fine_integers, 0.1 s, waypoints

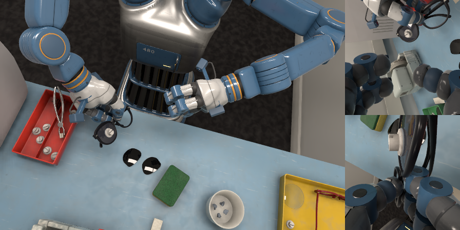R 565 -44 127, 17 59 -78, 15 -80 -58, 0, tips 0 -11 115, 15 9 120, -16 8 120. L 541 98 212, 46 -81 -36, -22 29 -93, 22, tips 0 23 108, 15 -21 109, -16 -22 109. Camera 774 71 719, -39 5 -92, -22 96 14
56516,-4356,12715,-24925,-1143,-2813,0,0,-1092,11480,1521,890,12002,-1552,838,11980,54123,9776,21197,-6694,23043,-15966,2182,0,2285,10798,1521,-2137,10937,-1568,-2176,10948

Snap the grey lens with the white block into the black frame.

56374,-4869,11864,-23975,1178,-2548,32,0,17,10701,1626,-6,11555,-1612,-367,11303,52906,13150,22467,-6679,23058,-15983,2200,0,2331,10790,1521,-2061,10958,-1568,-2213,10953
